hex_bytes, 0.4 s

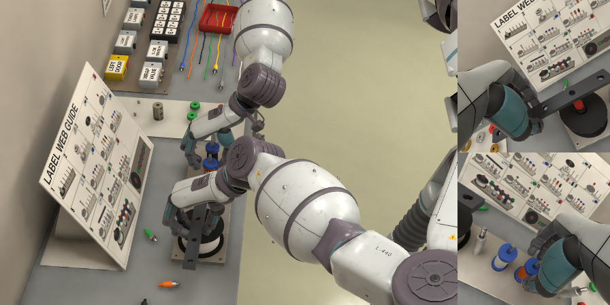R -22 1145 1241, 0 100 0, -100 0 9, 41, tips 22 27 153, 34 88 155, 9 89 154. L -46 1073 964, 0 100 2, 100 0 -9, 20, tips 22 -36 153, 30 -76 154, 6 -77 154. Base. Camera 2088, 1 67 74, 100 -2 0

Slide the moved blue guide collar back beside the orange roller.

6FA829569800800800A9F80080080080080080080080080085D8017FC800800800F44800800800800800800800800800800800800
